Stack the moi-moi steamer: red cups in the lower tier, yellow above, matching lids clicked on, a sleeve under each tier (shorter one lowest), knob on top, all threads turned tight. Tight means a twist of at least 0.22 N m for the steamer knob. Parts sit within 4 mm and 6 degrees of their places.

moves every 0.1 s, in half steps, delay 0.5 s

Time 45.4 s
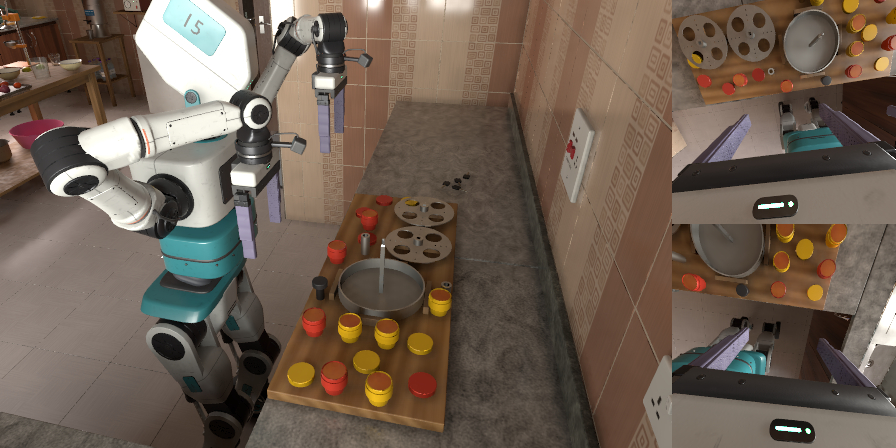C531 R463637460500600500475500403128e402574416 L498616539500600500476500403128e472565607

hold
hold
hold
hold
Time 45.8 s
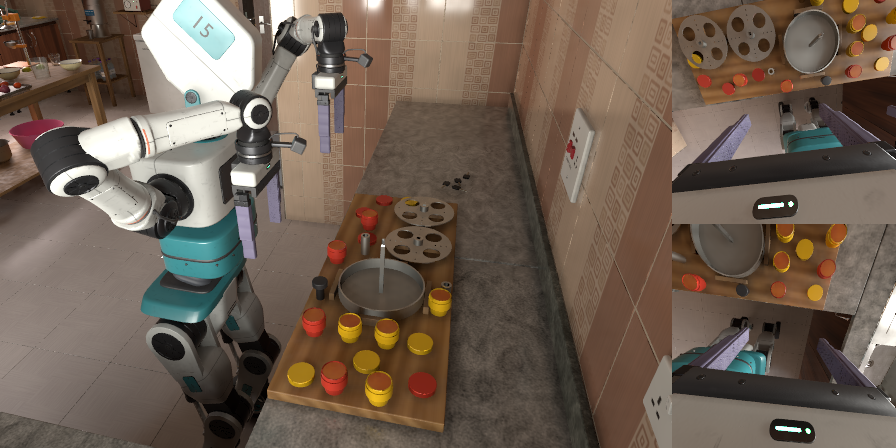C531 R463637460500600500475500403128e402574416 L498616539500600500476500403128e472565607

hold
R500498498500502500500
R503496496502504498500
R505492489505508495500
R506488483507514495500e481510490
R509484477509520493500e475512491
R511482473511524493500e470518487
R510480467515526490500e466524484
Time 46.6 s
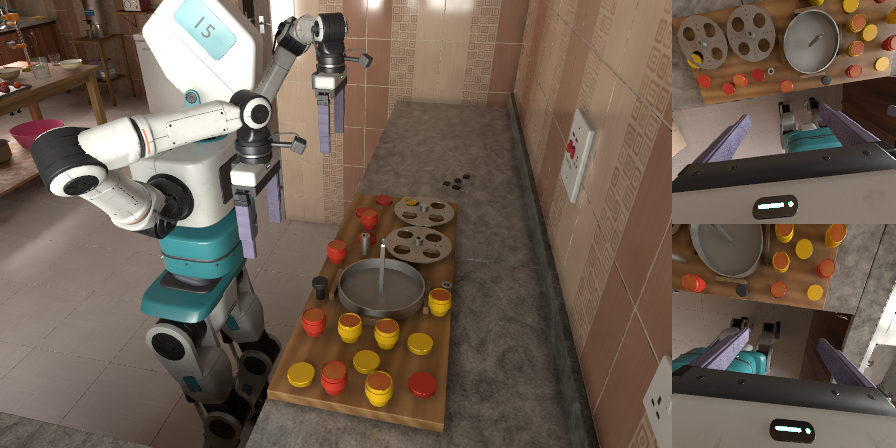C531 R463637459501600500474500403128e401575415 L498616539500600500476500403128e472565607

R512478462517530490500e461530480
R513476456521534489500e461536480
R512476452523534489500e461544477
R510478448527536489500e461550475
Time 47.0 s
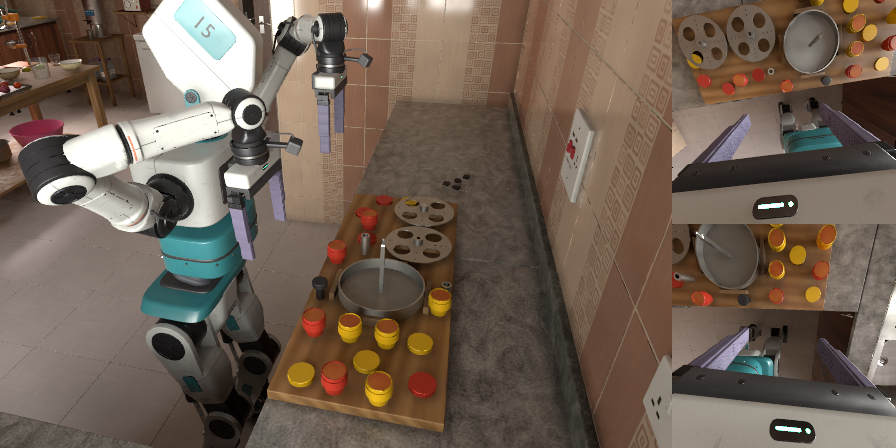C531 R465633454506600507461509409128e396578413 L498616539500600500476500403128e472565607

R510482446531538490500e463558474
R512486446533538490500e471564475
R514492446537536491500e479570476
R516498448540532495500e489574475
